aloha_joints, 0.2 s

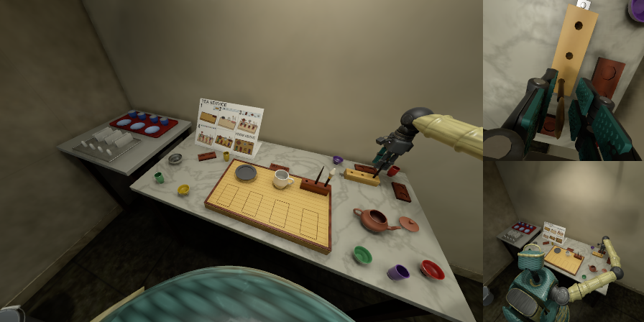R joints 100 45 75 74 -81 -84 -62, 898 -373 131, 0 0 -100, 100 0 0, 26. Torso joints 619. Base. Camera 128 30 654, 69 28 -67, 38 -93 0
[1.749, 0.786, 1.300, 1.296, -1.409, -1.466, -1.082, 0.23, 0.619, 0.000, 0.000, 0.000]

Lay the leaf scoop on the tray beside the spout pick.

[1.749, 0.786, 1.301, 1.297, -1.408, -1.467, -1.082, 0.00, 0.619, 0.000, 0.000, 0.000]
